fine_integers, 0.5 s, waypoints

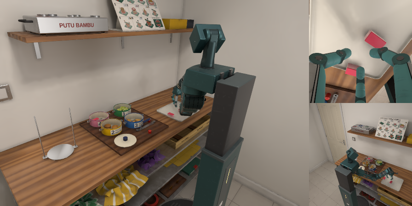R 453 -410 84, 0 1 -100, -99 14 0, 42, tips 0 -29 153, 25 15 152, -25 15 153. Base. Camera -376 801 760, 61 -68 -42, -73 -68 4
45320,-40984,8389,-20522,23664,164,4204,0,-2944,15254,2531,1461,15242,-2537,1465,15269,0,0,0

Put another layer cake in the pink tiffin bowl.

43650,-43891,7989,-20444,23798,102,4141,0,-2953,15252,2566,1423,15237,-2529,1503,15264,43,0,8
